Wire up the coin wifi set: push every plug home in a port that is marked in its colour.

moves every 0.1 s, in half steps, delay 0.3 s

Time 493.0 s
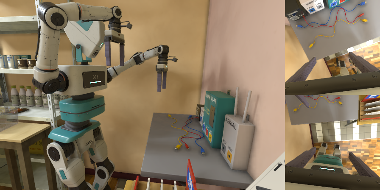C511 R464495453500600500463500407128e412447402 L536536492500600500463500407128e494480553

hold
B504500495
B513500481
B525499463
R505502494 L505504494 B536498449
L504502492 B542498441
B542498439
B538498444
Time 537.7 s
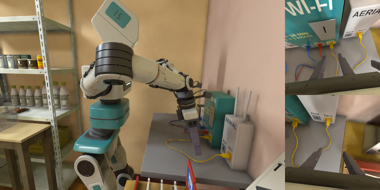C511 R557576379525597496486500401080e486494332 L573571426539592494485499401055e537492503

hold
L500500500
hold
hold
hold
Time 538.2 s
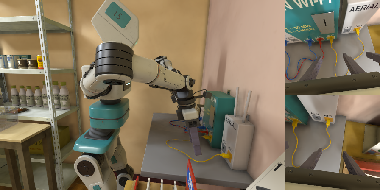C511 R557576379525597496486500401080e486494332 L566569427539592494486500401080e536489504

hold
hold
hold
hold
hold
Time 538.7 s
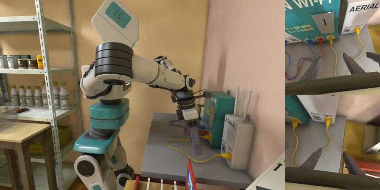C511 R557576379525597496486500401080e486494332 L566569427538592494486500401080e536489504

hold
hold
hold
hold
hold
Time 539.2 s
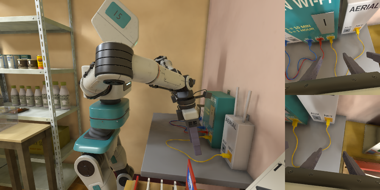C511 R557576379525597496486500401080e486494332 L566569427538592494486500401080e536489504

done
